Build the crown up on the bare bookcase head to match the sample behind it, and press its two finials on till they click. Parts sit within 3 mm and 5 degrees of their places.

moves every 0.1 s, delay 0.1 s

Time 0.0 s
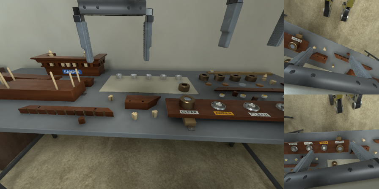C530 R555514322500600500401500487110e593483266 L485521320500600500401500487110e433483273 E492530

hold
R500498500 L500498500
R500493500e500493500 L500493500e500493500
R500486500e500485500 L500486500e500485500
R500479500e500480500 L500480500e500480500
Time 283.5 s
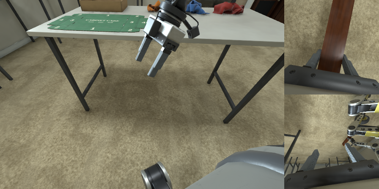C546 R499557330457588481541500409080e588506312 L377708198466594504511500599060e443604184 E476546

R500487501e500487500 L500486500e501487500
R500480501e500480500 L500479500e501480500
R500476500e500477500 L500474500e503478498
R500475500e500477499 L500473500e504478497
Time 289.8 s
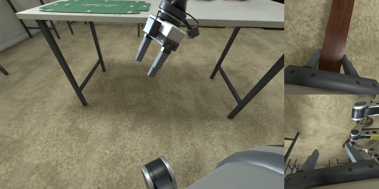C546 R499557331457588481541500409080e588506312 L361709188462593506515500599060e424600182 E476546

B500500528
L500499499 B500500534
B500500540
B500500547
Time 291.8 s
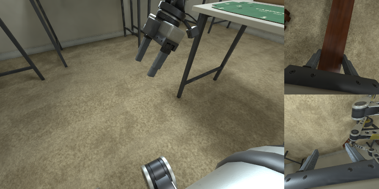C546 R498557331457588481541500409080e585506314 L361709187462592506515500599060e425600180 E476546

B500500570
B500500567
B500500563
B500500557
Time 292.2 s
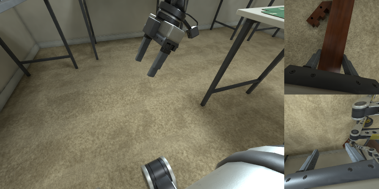C546 R498557331457588481541500409080e586506314 L362710187462592506515500599060e425600180 E476546

L499499501 B500500552
B500500546
B500500540
B500500533
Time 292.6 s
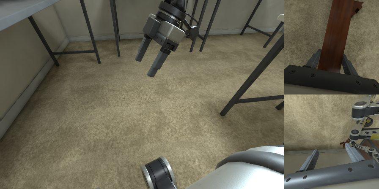C546 R498557330457588481541500409080e587506313 L361710187462593506515500599060e424600181 E476546

B500500526
R501500500 B500500519
L499499501 B500500512
R501500500 B500500505
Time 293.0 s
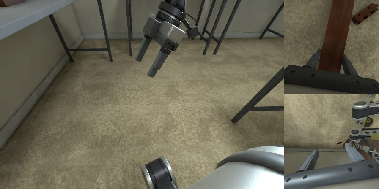C546 R499557330457588481541500409080e588506312 L361710187462593506515500599060e424600182 E476546

hold
L500499500
hold
hold
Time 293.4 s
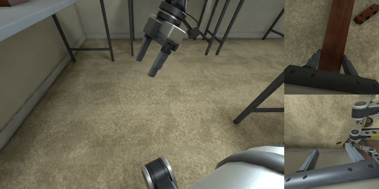C546 R499557330457588481541500409080e588506312 L361710188462592506515500599060e424600182 E476546

L502499500
L506500500
L510501499500499501500
L514502499
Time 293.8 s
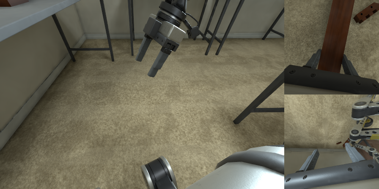C546 R499557330457588481541500409080e588506312 L364710188462592505515500599060e426600182 E476546

L517502498
L520503498500499501500
L521503499
L520504499501499500500
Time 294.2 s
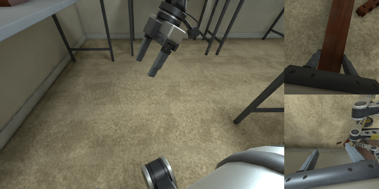C546 R499557330457588481541500409080e588506312 L373712187462592505514500599060e434601180 E476546

L517506498
L515507499500499501500
L513508500
L510509500
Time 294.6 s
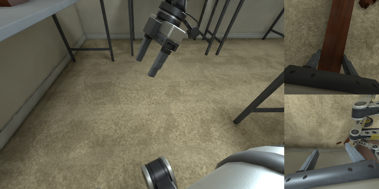C546 R499557330457588481541500409080e588506312 L380715187462592505512500599060e438602181 E476546

L508508500
L506506499
L504504499
L502502499
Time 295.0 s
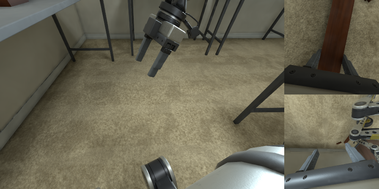C546 R499557330457588481541500409080e588506312 L382718186462592505512500599060e435603183 E476546

hold
L500500500
hold
hold
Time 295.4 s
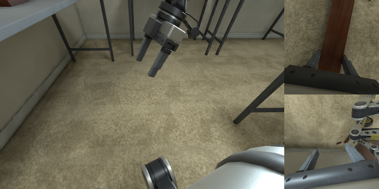C546 R499557330457588481541500409080e588506312 L383719186462592505512500599060e435603183 E476546

hold
L500501500
L500502500
L500503501
L500503500
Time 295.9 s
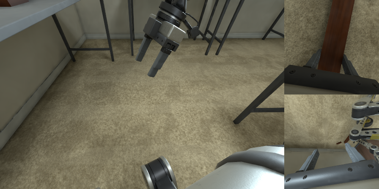C546 R499557330457588481541500409080e588506312 L383720186462592505512500599060e432603184 E476546

L500503501
L500503500
L500504500
L499503499500500500500
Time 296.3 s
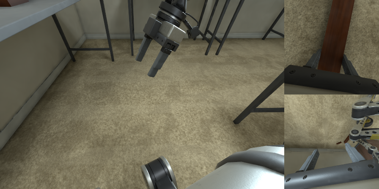C546 R499557330457588481541500409080e588506312 L383721187462592505512500599060e428603187 E476546

L501504498
L500503499e489503521
L500499500500500500500e500500499
Le503499490
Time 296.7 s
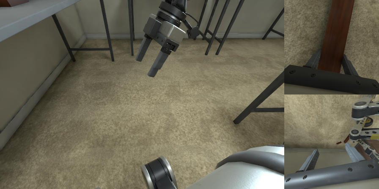C546 R499557331457588481541500409080e588506312 L383723186462592505512499599060e424603190 E476546

L499499499
Le499501500
hold
hold
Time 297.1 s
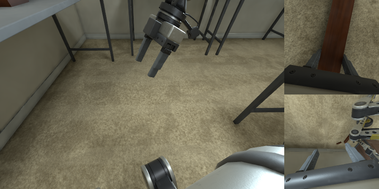C546 R499557330457588481541500409080e588506312 L383722186462592505512500599060e425603189 E476546

L500501500500500500518
L499500500
L499500500
hold
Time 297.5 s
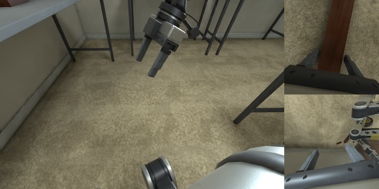C546 R499557331457588481541500409080e588506312 L383722186462592505512500599078e424603190 E476546

hold
hold
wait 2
Le496499498
hold
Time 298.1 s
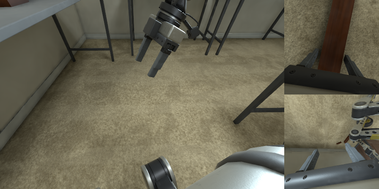C546 R499557330457588481541500409080e588506312 L383722186462592505512500599078e424603190 E476546

hold
Le495498501
hold
L502500499500500499500
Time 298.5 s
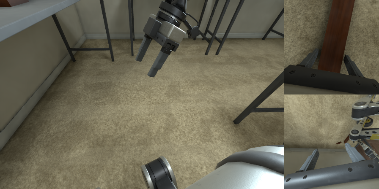C546 R499557330457588481541500409080e588506312 L383722186462592505512500599078e422602190 E476546

L506500499
L512500498499500498500
L517500498499500497500
L520500498499500497500
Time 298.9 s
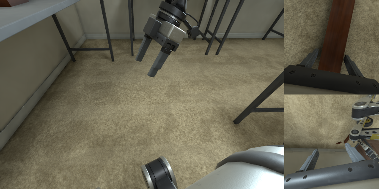C546 R499557330457588481541500409080e588506312 L386723186464593505512500599078e424601185 E476546

L522500498499500497500
L523500497499500496500
L523500497500500496500
L523500497500500496500
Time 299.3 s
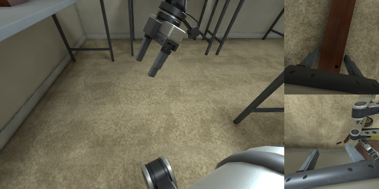C546 R499557330457588481541500409080e588506312 L396723185469595503512500599078e424599180 E476546

L523500497499500496500
L521500497499500497500
L518501498500500497500
L513501499
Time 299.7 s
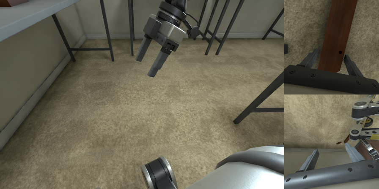C546 R499557330457588481541500409080e588506312 L406723184474597503512500599078e425598177 E476546

L509500500500500499500
hold
hold
hold
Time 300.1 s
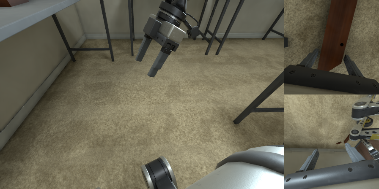C546 R499557330457588481541500409080e588506312 L409723183476597503512500599078e425597177 E476546

L499500500
L498501500500500500460
L498501500500500500460
L500500500500500500460
L500500500500500500490
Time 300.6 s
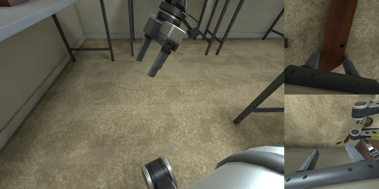C546 R499557330457588481541500409080e588506312 L408723183476597503512500599060e425598177 E476546

L500500500500500500490
L500500500500500500490
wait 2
L498500500
L495500501
L491500502
L486500504500499500500
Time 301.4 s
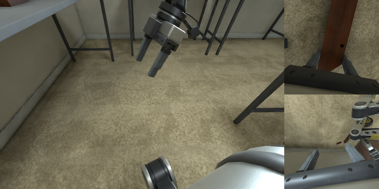C546 R499557330457588481541500409080e588506312 L407723184476597503512500599060e424598178 E476546

L484499505
L482499505
L482499504
L483499505500499501500
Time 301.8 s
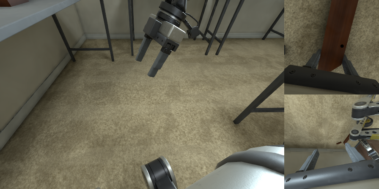C546 R499557330457588481541500409080e588506312 L401723186477597503511500599060e420598181 E476546

L483499505
L483499505500499501500
L483499505
L483499505500499501500
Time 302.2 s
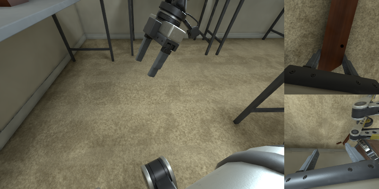C546 R499556330457588481541500409080e588506312 L393723188477597502509500600060e417598185 E476546

L483499506
L483499505
L483500505500499501500
L483500505
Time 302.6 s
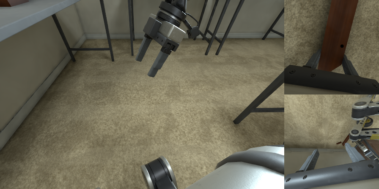C546 R499556330457588481541500409080e588506312 L386723190477597502509500600060e416600191 E476546

L484499505
L486499504
L491499503500499501500
L494499502
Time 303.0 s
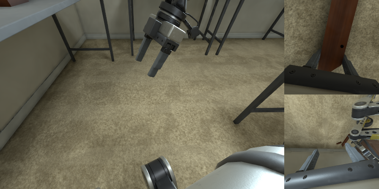C546 R499557330457588481541500409080e588506312 L380723192477597502508500600060e416602197 E476546

hold
L499500500
hold
hold
